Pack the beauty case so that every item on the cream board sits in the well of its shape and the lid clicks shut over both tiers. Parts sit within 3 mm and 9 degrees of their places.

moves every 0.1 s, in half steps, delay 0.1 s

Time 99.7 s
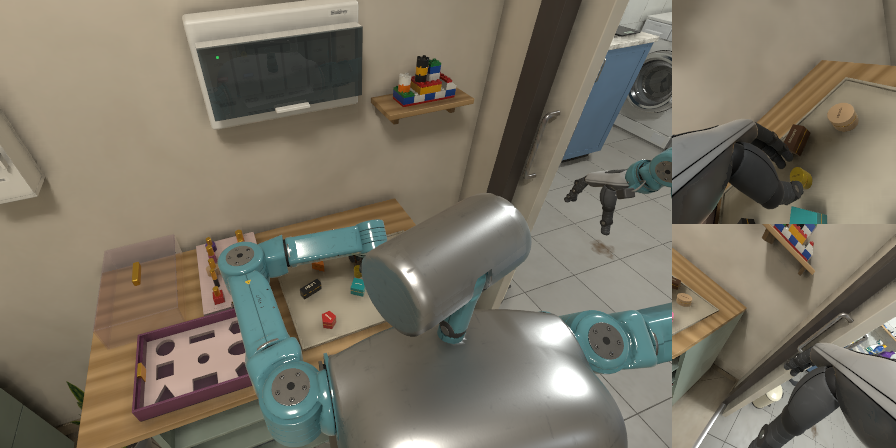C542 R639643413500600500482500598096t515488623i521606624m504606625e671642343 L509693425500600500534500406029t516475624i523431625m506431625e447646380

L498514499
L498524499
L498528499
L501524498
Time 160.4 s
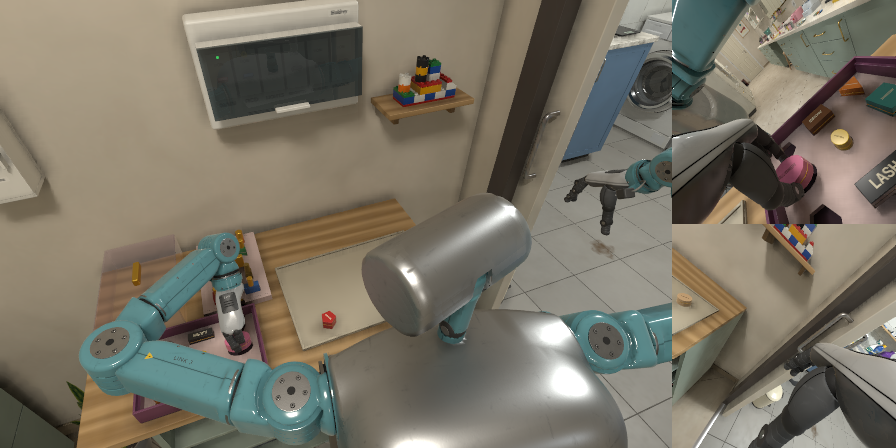C542 R639643413500600500482500598096t515488623i521606624m504606625e671642343 L436693369500600500468500595019t515477624i515432625m506455562e405641330

L501514498
L500510500
L500510500
L500512500
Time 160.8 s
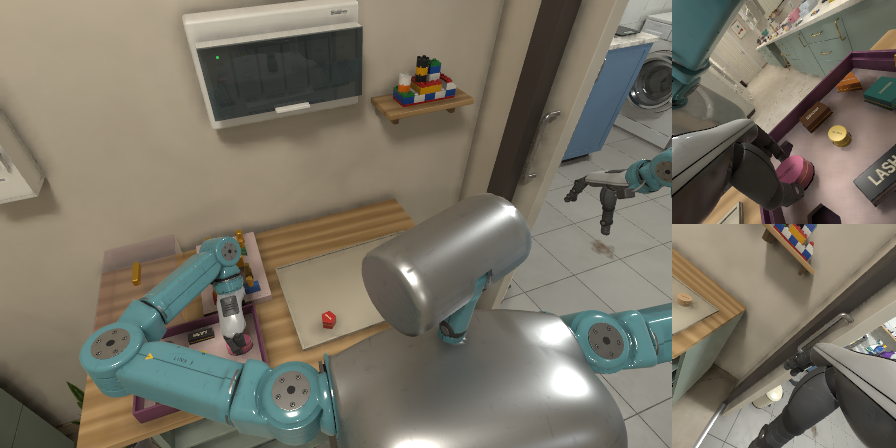C542 R639643413500600500482500598096t515488623i521606624m504606625e671642343 L436696369501600500470500595019t515477624i515432625m506455562e405642330

L500512500
L500510500
L500506500
hold
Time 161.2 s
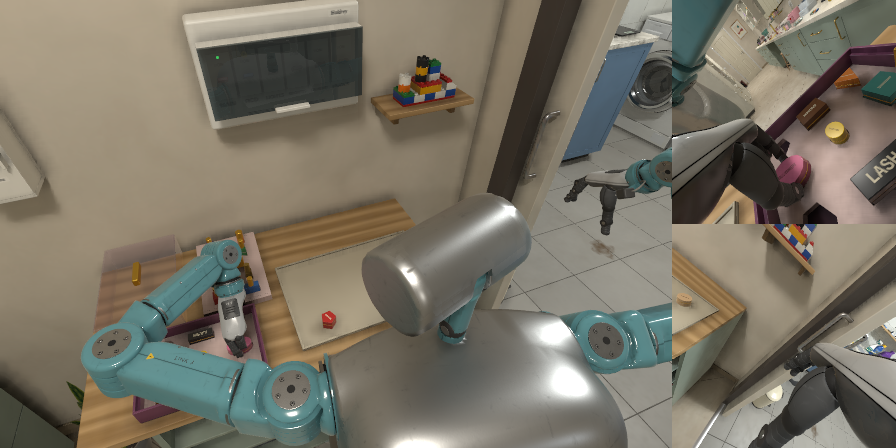C542 R639643413500600500482500598096t515488623i521606624m504606625e671642343 L436699369501600500470500595019t515477624i515432625m506455562e405643330

hold
Lt500492498i501508498
Lt500497500i500503500
Lt500501500i500499500
Lt500501500i500499500
Lt500501500i500498500
Lt500502500i500498500
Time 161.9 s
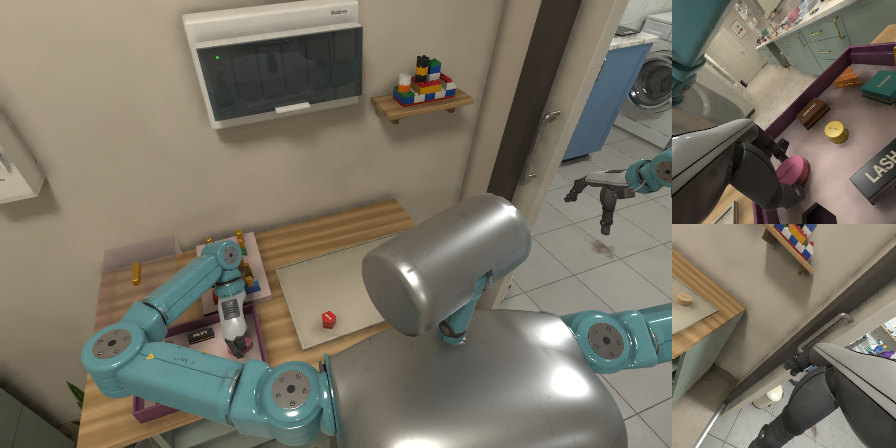C542 R639643413500600500482500598096t515488623i521606624m504606625e671642343 L436699369501600500470500595022t515480625i515430625m506455562e405643330

Lt500505500i500493500m500501502
Lt500506500i500490500m500501506
Lt500504500i500490500m500502507
Lm500501507
Lt501500500i500499500m500500506
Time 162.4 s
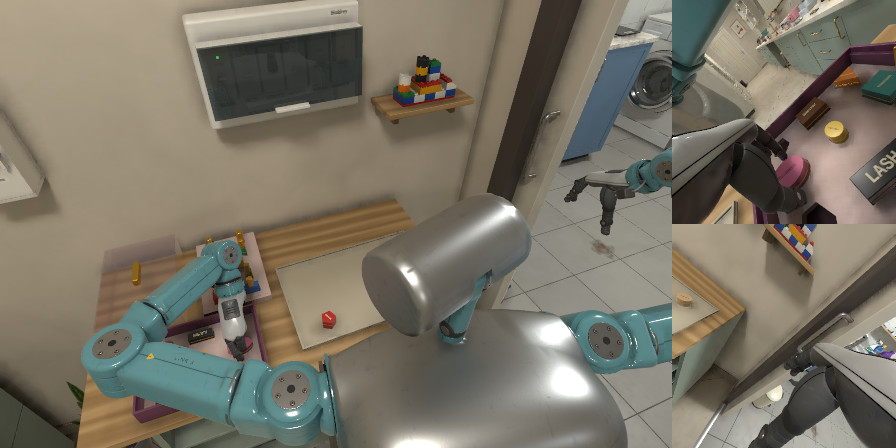C542 R639643413500600500482500598096t515488623i521606624m504606625e671642343 L436699369501600500470500595031t514485625i515421625m506457568e405643330

L499500502i500502500
L501496503
L510474507i500502500
L524454511500498500500m500500501
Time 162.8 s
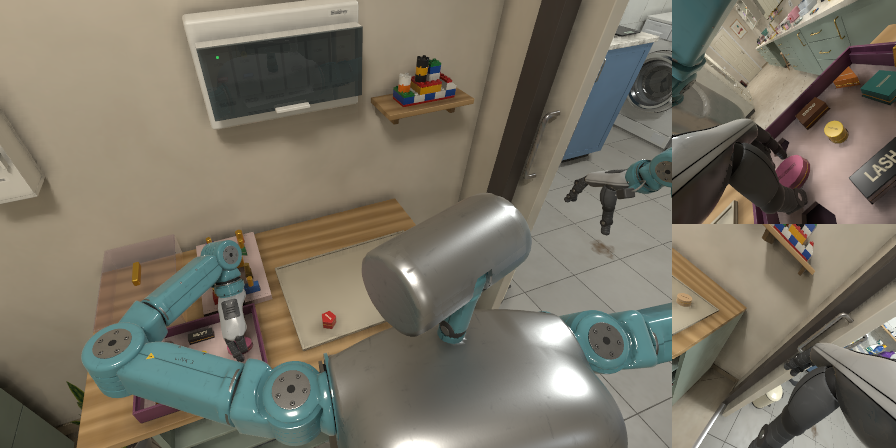C542 R639643413500600500482500598096t515488623i521606624m504606625e671642343 L436698369501600500470500595031t515485624i515420625m506457574e405643330

L555452520500496500500
L585464531500494500500e521480560
L601480539500492500500
L605494540500490500500
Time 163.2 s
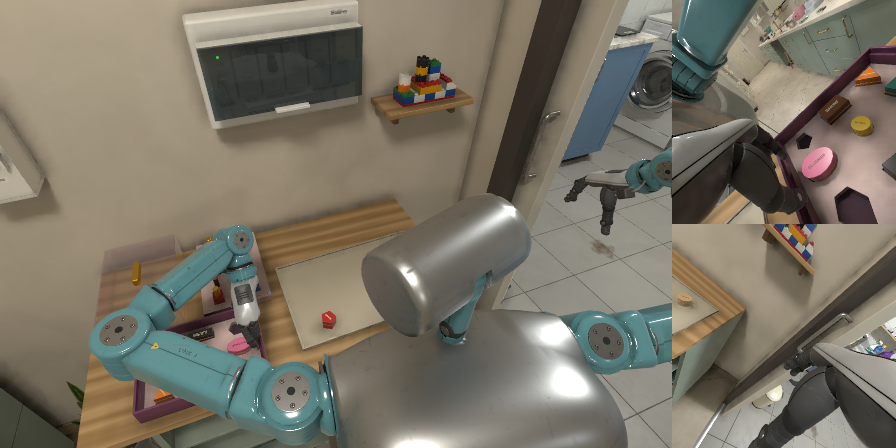C542 R639643413500600500482500598096t515488623i521606624m504606625e671642343 L449689374500600501467499594031t515485624i515421625m506457574e409639342

L605500540501492498500
L605500540499492497500e547496576
L607500541498492499500e552494574
L607502541500490500500e561494573
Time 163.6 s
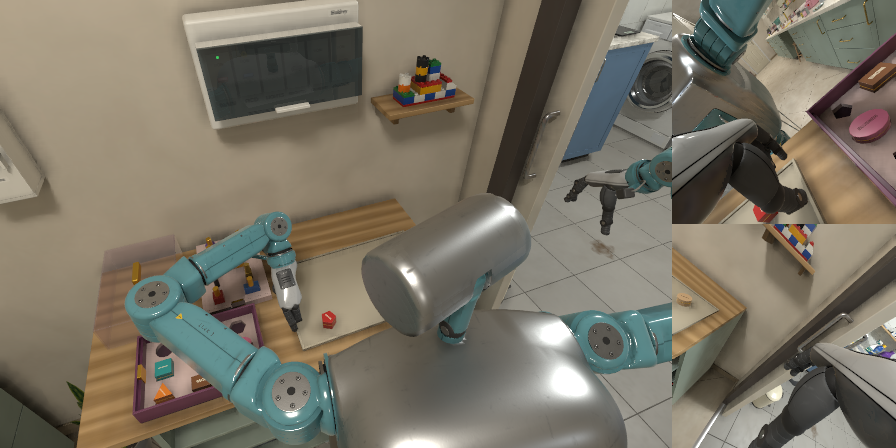C542 R639643413500600500482500598096t515488623i521606624m504606625e671642343 L469689382500600500462500593031t515485624i515421625m506457574e416638354

L607502541501490498500e566496569
L607502541501492498500e570498564
L607502541501492498500e574500559
L607502541501492498500e580500556
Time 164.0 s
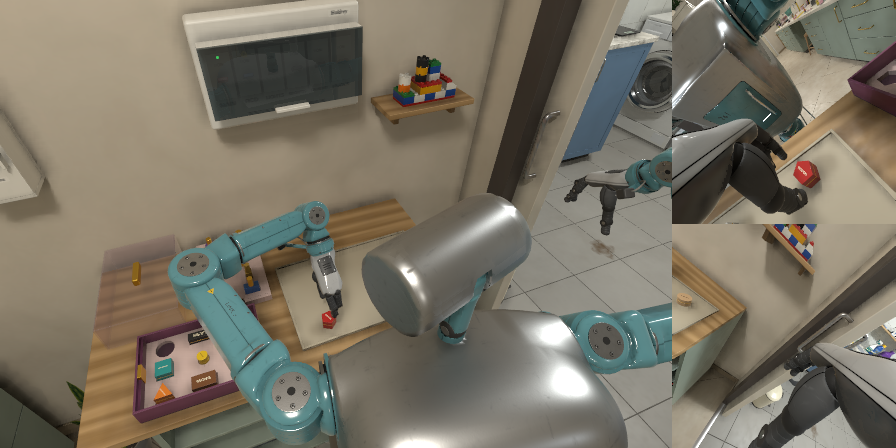C542 R639643413500600500482500598096t515488623i521606624m504606625e671642343 L494689391500600500456500590031t515485624i515421625m506457574e435637373

L605500540500492500500e584502548
L604500542502490501500e590502545
L606502543503490499500e593502537
L603506539501492498500e595506532
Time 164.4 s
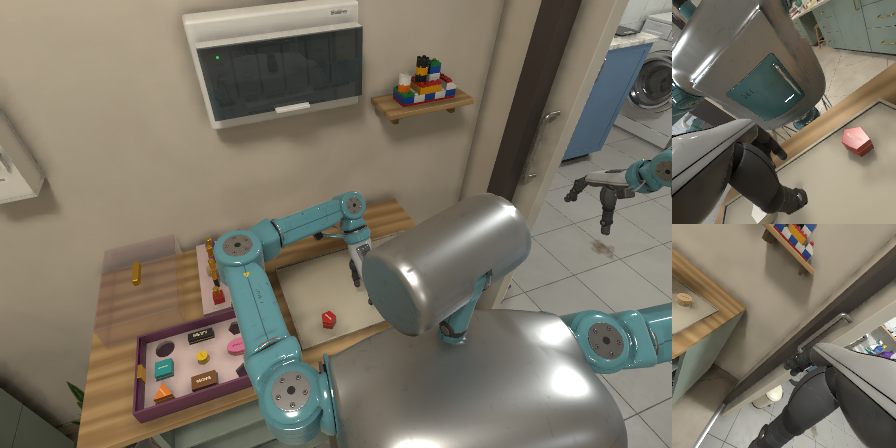C542 R639643413500600500482500598096t515488623i521606624m504606625e672642343 L514688398499600499451500587031t515485624i515421625m506457574e449637380

L580516531501494498500e578512522
L556524523
L527520512503498499500
L509510504
